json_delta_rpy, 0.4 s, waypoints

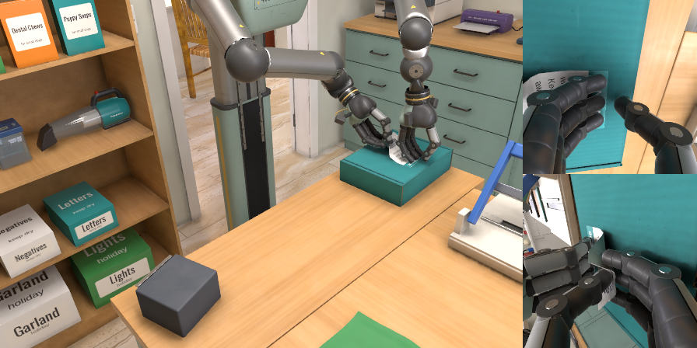R 553 -2 98, 81 3 -59, -59 -3 -81, 0, tips 0 -7 145, 23 2 145, 0 10 147, -23 4 145. L 655 9 86, 17 1 -99, 98 4 17, 8, tips 0 14 145, 23 -13 147, 0 -12 147, -23 -13 147. Base. Camera 1220 -960 706, -67 52 -52, 64 76 -7

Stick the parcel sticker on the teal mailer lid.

{"right": {"position": {"x": 0.2, "y": -0.1, "z": -0.1}, "grip": 0.07, "thumb": {"thumb_x": 0.0, "thumb_y": -4.0, "thumb_z": 0.0}, "index": {"index_x": 0.0, "index_y": 5.0, "index_z": 0.0}, "middle": {"middle_x": 0.0, "middle_y": 6.4, "middle_z": -0.9}, "ring": {"ring_x": 0.0, "ring_y": 4.0, "ring_z": 0.0}}, "left": {"position": {"x": -1.0, "y": -0.1, "z": -3.2}, "rotation": {"roll": 0.0, "pitch": 0.1, "yaw": -0.1}, "grip": 0.09, "thumb": {"thumb_x": 0.0, "thumb_y": 0.1, "thumb_z": 0.0}, "index": {"index_x": 0.0, "index_y": -2.4, "index_z": 1.0}, "middle": {"middle_x": 0.0, "middle_y": -3.2, "middle_z": 1.1}, "ring": {"ring_x": 0.0, "ring_y": -1.8, "ring_z": 1.2}}, "base": {"forward": -0.1, "left": 0.0, "turn_left": 0.0}}
